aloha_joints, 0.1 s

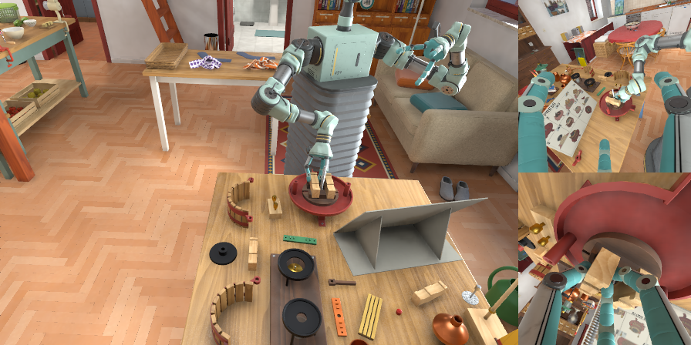R joints 73 49 -110 125 63 -109 58, 469 -300 108, 50 -33 -80, 44 89 -9, 22, tips 0 -30 152, 13 9 148, -8 9 146. L joints 64 39 -18 125 -105 89 -96, 423 78 541, 23 -92 -32, -90 -32 28, 142, tips 0 82 147, 71 -41 147, -71 -41 147. Torso joints 422. Base. Camera 1367 -900 940, -74 28 -61, 34 94 3
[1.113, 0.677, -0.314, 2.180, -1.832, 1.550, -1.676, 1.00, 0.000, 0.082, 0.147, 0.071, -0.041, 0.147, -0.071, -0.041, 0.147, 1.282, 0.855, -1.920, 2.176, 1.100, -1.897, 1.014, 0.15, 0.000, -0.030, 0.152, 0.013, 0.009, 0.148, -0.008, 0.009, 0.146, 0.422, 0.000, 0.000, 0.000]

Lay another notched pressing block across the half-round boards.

[1.113, 0.677, -0.314, 2.180, -1.832, 1.550, -1.677, 1.00, 0.000, 0.082, 0.147, 0.071, -0.041, 0.147, -0.071, -0.041, 0.147, 1.282, 0.855, -1.921, 2.176, 1.097, -1.894, 1.012, 0.05, 0.000, -0.013, 0.147, 0.014, 0.002, 0.147, -0.007, 0.001, 0.145, 0.422, 0.000, 0.000, 0.000]
